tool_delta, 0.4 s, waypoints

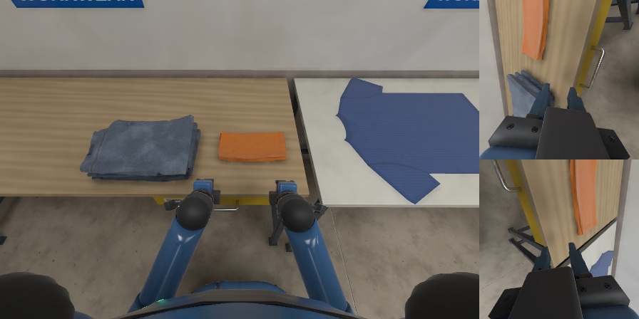R 132 643 334, 1 74 67, 2 -67 74, 38. L -99 643 339, 2 74 67, -2 67 -74, 37. Base. Head 0 55. Camera 1545, 0 82 58, 100 0 0

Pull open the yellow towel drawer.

R499500502500500500500 L500499502500500500500 B471509498 E501500
